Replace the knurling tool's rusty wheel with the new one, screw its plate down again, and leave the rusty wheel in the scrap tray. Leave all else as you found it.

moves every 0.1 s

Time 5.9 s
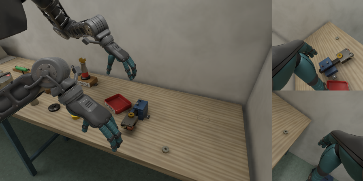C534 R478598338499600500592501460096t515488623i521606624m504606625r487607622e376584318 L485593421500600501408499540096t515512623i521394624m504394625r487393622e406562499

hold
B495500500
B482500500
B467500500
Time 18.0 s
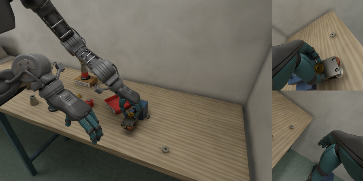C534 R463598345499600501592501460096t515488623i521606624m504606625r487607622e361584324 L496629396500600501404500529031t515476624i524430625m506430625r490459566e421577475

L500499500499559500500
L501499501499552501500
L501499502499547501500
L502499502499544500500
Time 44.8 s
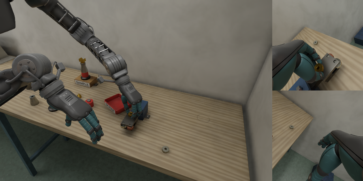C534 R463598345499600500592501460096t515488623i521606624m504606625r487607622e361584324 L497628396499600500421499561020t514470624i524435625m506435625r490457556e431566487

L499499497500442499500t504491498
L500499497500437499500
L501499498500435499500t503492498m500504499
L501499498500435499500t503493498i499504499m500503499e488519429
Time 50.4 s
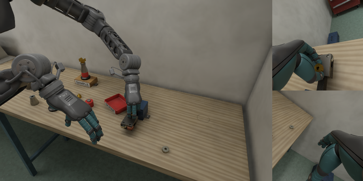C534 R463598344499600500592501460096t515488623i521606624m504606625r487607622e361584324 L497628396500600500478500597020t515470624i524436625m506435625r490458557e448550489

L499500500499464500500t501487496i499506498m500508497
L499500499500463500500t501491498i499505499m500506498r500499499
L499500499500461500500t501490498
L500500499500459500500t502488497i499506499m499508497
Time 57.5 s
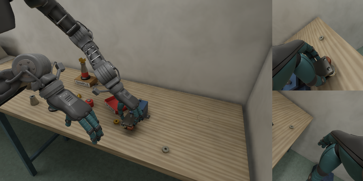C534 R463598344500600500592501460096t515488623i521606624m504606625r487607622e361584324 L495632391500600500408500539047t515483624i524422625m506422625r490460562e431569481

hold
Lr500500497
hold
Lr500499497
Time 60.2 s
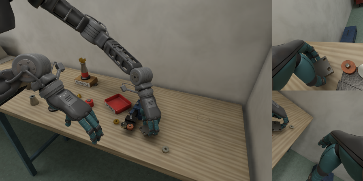C534 R463598344500600500592501460096t515488623i521606624m504606625r487607622e361584324 L516638382500600500461500592047t515484625i524423625m507423625r490457556e451559467

L501520500
L500515500500502500500
L500508500
hold
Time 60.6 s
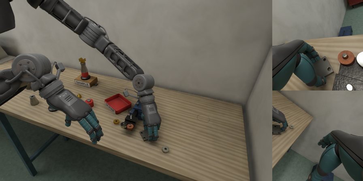C534 R463598344499600500592501460096t515488623i521606624m504606625r487607622e361584324 L516645382500600500466500594047t515485625i524423625m507423625r490457556e451561462

hold
L499501500t501484498i500507499m499507499
Lt500495500i500502500m500502500
Lt500501500i500499500m500499500
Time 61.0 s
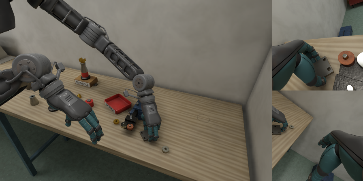C534 R463598344500600500592501460096t515488623i521606624m504606625r487607622e361584324 L516645382500600500466500594048t515485625i524422626m506422625r490457556e451561462

Lt500503500i500497500m500497500
Lt500505500i500495500m500495500
Lt500508500i500493500m500493500r500502504
Lt500508500i500495500m500493500r500503506
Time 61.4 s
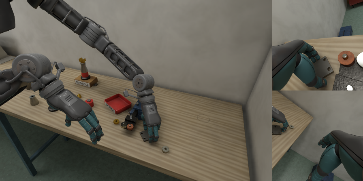C534 R463598344499600500592501460096t515488623i521606624m504606625r487607622e361584324 L516645382500600500466500594060t515490625i524415626m506416625r490459558e451561462

Lt500507500i500498500m500494500r500502508
L500499500t500495500i500506500m500505500r500501507
L500491500t500489500i500511500m500512500r500500504
L499482500500501500500i500511500
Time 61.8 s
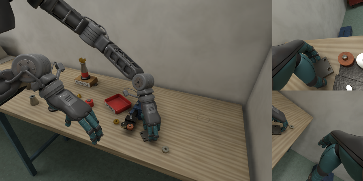C534 R463598344499600500592501460096t515488623i521606624m504606625r487607622e361584324 L516643382500600500466500594049t515486625i524422626m506422625r490460566e451561463

L495474500500502500500t500490500i500501500m500512500e504490518
L488471501500503500500t500491500i500495500m500505500
L477470502500504500500t500497500i500495500m500504500
L468472503500505500500i500502500m500501500
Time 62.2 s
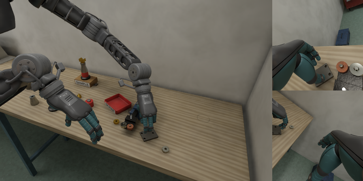C534 R463598344500600500592501460096t515488623i521606624m504606625r487607622e361584324 L510631382500600500471500596038t515478625i524420626m506429625r490460566e452557472

L464477503500505501500t500493498i499508499m500505499r500500499
L467482502500504501500t500497500i500505500m500501500r500499500
L473487502500503501500i500505500
L481491501499503500500i500505500r500500501
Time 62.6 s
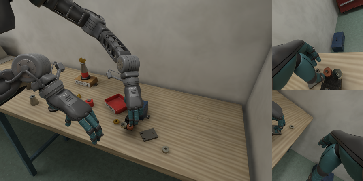C534 R463598344499600500592501460096t515488623i521606624m504606625r487607622e361584324 L497624384500600500476500597031t515475625i524427626m506431625r490459566e449554482

L489495501t500493498m500503499r500500499
Lt500501500m500499500r500501500
Lt500502500m500499500
Lr500500501
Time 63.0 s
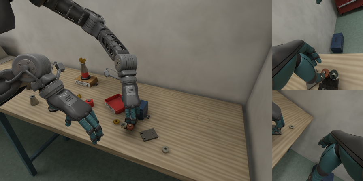C534 R463598344499600500592501460096t515488623i521606624m504606625r487607622e361584324 L496623384500600500477500597029t515475624i524431625m506431625r490460566e448554484

L500502499
L501508499
L501515499
L501521499
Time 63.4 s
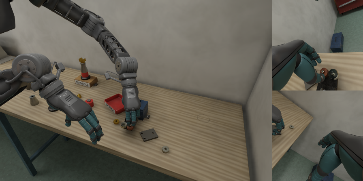C534 R463598344499600500592501460096t515488623i521606624m504606625r487607622e361584324 L496627384500600499477500597030t515476624i524431625m506431625r490460566e448555483

L500523500
L500520500
L500514501501500500500t500495500i500505500m500504500
L500507500
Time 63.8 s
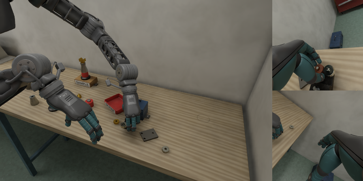C534 R463598344499600500592501460096t515488623i521606624m504606625r487607622e361584324 L496634384500600500477500597025t515473624i524433625m506432625r490460566e447558480

Lt500495500i500505500m500505500
Lt500497499i500500499m500501499r500500499
Lt501492498i500502499m500503499r500500497
Lt501487496i499504499m500505498
Li499505499m500506498r500500497
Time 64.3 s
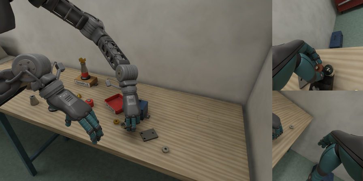C534 R463598344499600500592501460096t515488623i521606624m504606625r487607622e361584324 L496635384500600500477500597021t516470624i524435625m506433625r490460564e447558480

Lt501488497i499507499m500508498r500500497
Lt500488497i499507498r500500497
Lr500500497
Lr500500497
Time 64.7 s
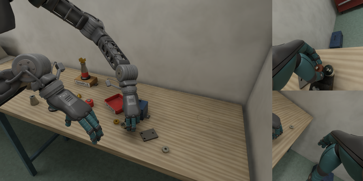C534 R463598344499600500592501460096t515488623i521606624m504606625r487607622e361584324 L496634384500600500477500597020t515471624i524436625m507434625r490460560e447558480

L500499500
L500491500i499505498r500499498
L500482500
L500476501500501500500
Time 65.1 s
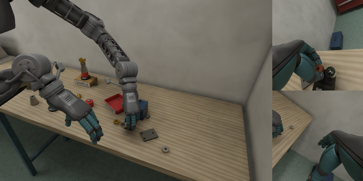C534 R463598344499600500592501460096t515488623i521606624m504606625r487607622e361584324 L496630384500600500477500597021t515471624i523436624m507434626r490459557e448557481

L498477504500504500500i499505499m499507497r500499499
L495483513500514500500
L492491522500524500500
L489497531500534500500r500499499
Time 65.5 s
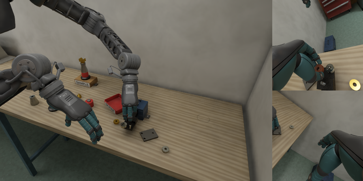C534 R463598344500600500592501460096t515488623i521606624m504606625r487607622e361584324 L494624390500600500500500600020t515471624i523436625m506434625r490458557e449552485

L486499537500540500500
L484501541500544500500
L484503543500545500500
L483505543501546501500
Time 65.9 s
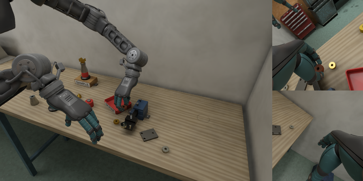C534 R463598344499600500592501460096t515488623i521606624m504606625r487607622e361584324 L488625407501600499557500582020t515471624i523436625m506434625r490457556e449549489

L483506543501547501500
L484507543501547500500e507493498
L484509543501547500500e506493499
L485511540501544500500e504495499
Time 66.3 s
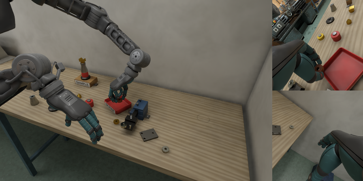C534 R463598344500600500592501460096t515488623i521606624m504606625r487607622e361584324 L482627424500600499595500530020t515471624i523436625m506434625r490457556e451546489

L485514535501541500500e502498499
L489515527501534500500
L493515518501526500500
L497510508501514500500
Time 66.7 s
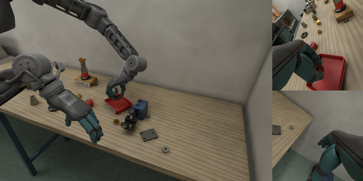C534 R463598344499600500592501460096t515488623i521606624m504606625r487607622e361584324 L478633434500600499599500487020t515471624i523436625m506434625r490457556e452546488

hold
hold
hold
L501507500
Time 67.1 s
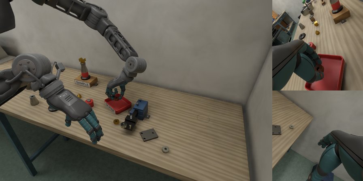C534 R463598344499600500592501460096t515488623i521606624m504606625r487607622e361584324 L478633434500600500599500486020t515471624i523436625m506434625r490457556e452546487

L501515500
L500520501
L499520500
L500517500
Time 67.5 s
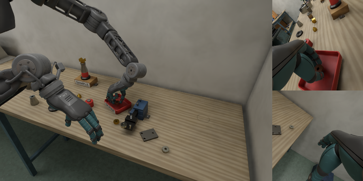C534 R463598344499600500592501460096t515488623i521606624m504606625r487607622e361584324 L478641434499600500599501486020t515471624i523436625m506434625r490457556e452549484

L500513500
L501507500
hold
hold
hold
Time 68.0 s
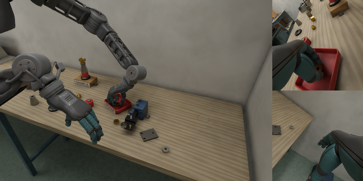C534 R463598344499600500592501460096t515488623i521606624m504606625r487607622e361584324 L478643434500600500599500486020t515470624i523436625m506434625r490457556e451551483

L500500500
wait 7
Lt500491498i500503499m500505498
Lt500497500i500501500m500502500
Lt500501500i500499500m500499500
Lt500503500i500496500m500496500
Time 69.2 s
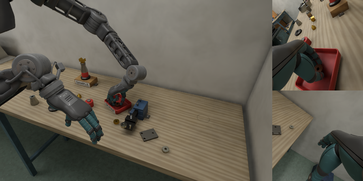C534 R463598344500600500592501460096t515488623i521606624m504606625r487607622e361584324 L478643434500600500599500486022t515472625i524435625m506433625r490457556e451551483

Lt500504500i500495500m500495500
hold
Lt500503500m500499500
Lt500503500
Lt500503500
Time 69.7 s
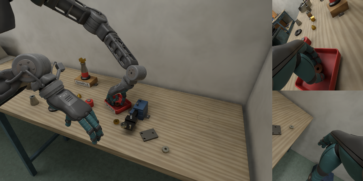C534 R463598344499600500592501460096t515488623i521606624m504606625r487607622e361584324 L478643434500600500599500486031t515475624i524430625m506429625r490457556e451551483

hold
L500498500
L500491500
L500481500500498500500t501503500i500498500m500499500r500501503
L502471498500489500500t501502500r500501505
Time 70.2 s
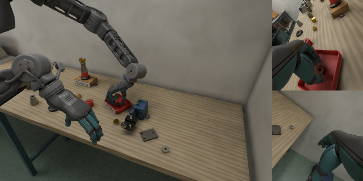C534 R463598344499600500592501460096t515488623i521606624m504606625r487607622e361584324 L478640434500600500599500487033t515478624i524430625m506429625r490457556e451549485

L505465493500480500500i500498500m501498500r500501505
L512465486500474500500r500501505
L518468478500471500500i500499500r500501505
L525473467499467500500r500501504
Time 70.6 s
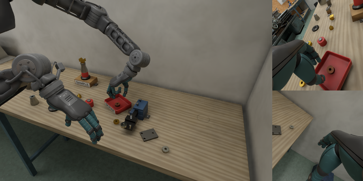C534 R463598344500600500592501460096t515488623i521606624m504606625r487607622e361584324 L482626429500600501598500520036t515479624i524428625m506427625r490459563e451545489

L531479460499464500500
L536486454499461500500
L539491452500459500500e510505479
L539496451500459500500
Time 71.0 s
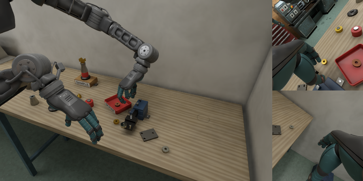C534 R463598344499600500592501460096t515488623i521606624m504606625r487607622e361584324 L495620411500600500574500567037t515479624i524428625m507427625r490459566e454547482

L540501451499459500500
L539505450499459500500
L539508451500458499500
L539511451500458499500
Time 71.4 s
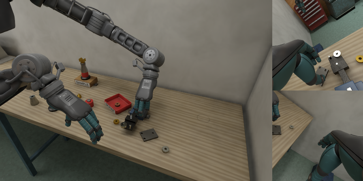C534 R463598344499600500592501460096t515488623i521606624m504606625r487607622e361584324 L511621390499600500525500597037t515479624i524428625m507427625r490459566e457551471

L538513452500459499500
L536515455499462499500e507504463
L533516459500465499500
L527516467500470499500
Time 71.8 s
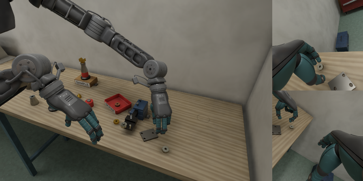C534 R463598344499600500592501460096t515488623i521606624m504606625r487607622e361584324 L525627372498600500471500596037t515479624i524428625m507427625r490459566e460553455

L521516472500475498500
L515516482500481498500
L510514488501487499500
L505509495501493499500
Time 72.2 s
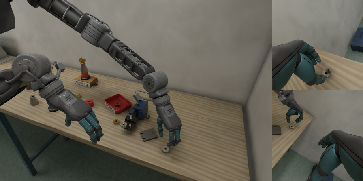C534 R463598344499600500592501460096t515488623i521606624m504606625r487607622e361584324 L531632363499600500445500584037t515479624i524428625m507427625r490459566e459553443

hold
hold
hold
L500501500500500500500
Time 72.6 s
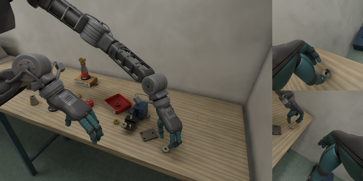C534 R463598344499600500592501460096t515488623i521606624m504606625r487607622e361584324 L532633362500600500444500583037t515479624i524428625m507427625r490459566e459554442

hold
L499505500
L498512500
L498520499
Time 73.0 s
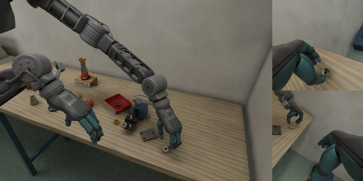C534 R463598344499600500592501460096t515488623i521606624m504606625r487607622e361584324 L531635362500600500443500582037t515479624i524428625m507427625r490459566e458554441

L499524499
L500522499
L500517500t500499500m500501500
L500510500t500495500i500509500m500505500
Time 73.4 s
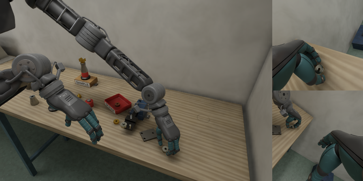C534 R463598344499600500592501460096t515488623i521606624m504606625r487607622e361584324 L531644362500600500444500583036t515479624i524428625m507427625r490459566e456555432

L501504500
Li500505500m500505500
Lt499496500i500503500m500505500
L499502500t499496500m500505500
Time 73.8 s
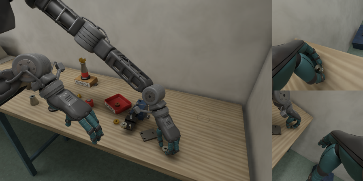C534 R463598344500600500592501460096t515488623i521606624m504606625r487607622e361584324 L531645362500600500444500583026t516476624i524435625m506434625r490459566e456555431

Lt499495500m500503500
Lt499494500
Lt500494499i500502500m500502499
Lt500489497i499504499m500505498r500500498
Lt501485496i499507498m499507497r500500497
Li499506498
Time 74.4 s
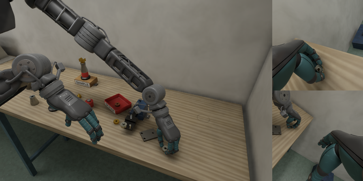C534 R463598344499600500592501460096t515488623i521606624m504606625r487607622e361584324 L531645362500600500444500583021t516474624i523438625m506436625r490459564e456555431

Lt501485496i499507498m500508497r500500497
Lr500500497
Lm500507498
Lr500500497
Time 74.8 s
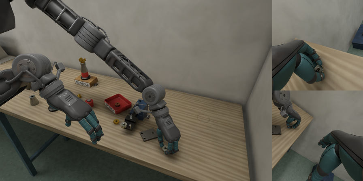C534 R463598344499600500592501460096t515488623i521606624m504606625r487607622e361584324 L531645362500600500444500583021t516473624i524439625m507437625r490459560e456555431

L498496500500501500500
L496486501500503500500
L489476506500505500500i499506498r500499498
L481470512500507500500t500487496
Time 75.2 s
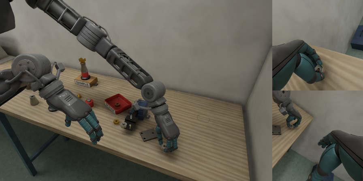C534 R463598344499600500592501460096t515488623i521606624m504606625r487607622e361584324 L530640363500600500447500585020t516473624i524439625m506437625r490459558e457556439

L468470519500510500500t500487497i499505498e500499564
L457471524500512500500r500499499e495495567
L450476529500513501500e491493565
L449482529500513501500t501486496i499506498r499499499
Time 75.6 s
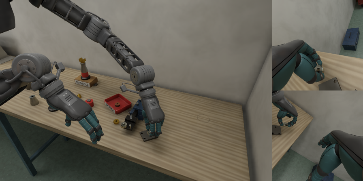C534 R463598344500600501592501460096t515488623i521606624m504606625r487607622e361584324 L515628372501600501460500592021t515473624i523438625m506437625r490458556e456554465

L454490526500512501500
L461497521499510501500i499506499
L471504516499508501500m500508497
L481509511500506501500
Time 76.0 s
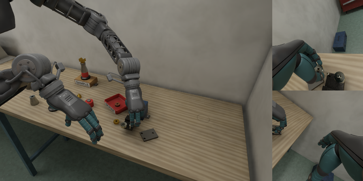C534 R463598344499600501592501460096t515488623i521606624m504606625r487607622e361584324 L499626382500600500473500596020t515473624i524438625m506437625r489457556e452552481

L490509506
Lt501488497m500507497
L499502500500501500500i499505498
L500500500t500489497
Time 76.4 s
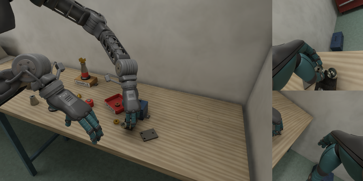C534 R463598344499600500592501460096t515488623i521606624m504606625r487607622e361584324 L496629384500600500476500597020t516473624i523438625m507437625r489457556e451552482

Lt500489498m499506498
Lt500488498
L501500499t501485496i499506498m499508497
L501501498t501486496m500507497
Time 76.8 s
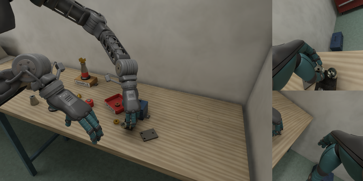C534 R463598344499600500592501460096t515488623i521606624m504606625r487607622e361584324 L496629384500600500477500597020t515473625i523439625m506437625r489457556e451552482

L501502497t501488497i500505499
L500503499t501489498
L500503500m500506498
L500503500t500489498i499504499
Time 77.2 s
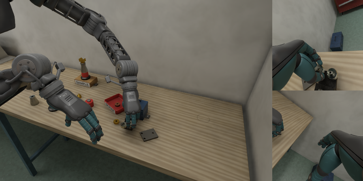C534 R463598344499600500592501460096t515488623i521606624m504606625r487607622e361584324 L496630383500600500477500597021t515474625i524439625m506437625r489457556e451553481

Lt500491498i499503499m500504499
L500502499t500493498i499502499r500500501
L500503500t500495499m500503499r501500502
L500505500t500496499i499501500r501501503
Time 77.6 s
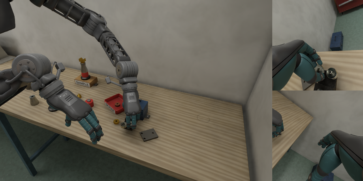C534 R463598344499600500592501460096t515488623i521606624m504606625r487607622e361584324 L496631383500600500477500597021t515474625i524438625m506436626r490457557e451553481

L500506500t501494498i499502499m500504498
L500506500t501492498i500503499m500505498
L500506500t501491498
L500506500t501487497i499505498m500506497r500499499
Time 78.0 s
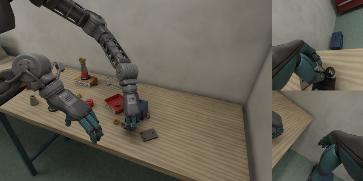C534 R463598344499600500592501460096t515488623i521606624m504606625r487607622e361584324 L496633383500600500477500597021t516474624i524438625m506437625r490458559e450554480

L500506500t501485496i499506498m500508497r500499498
L500504500
hold
L500500500r499500499
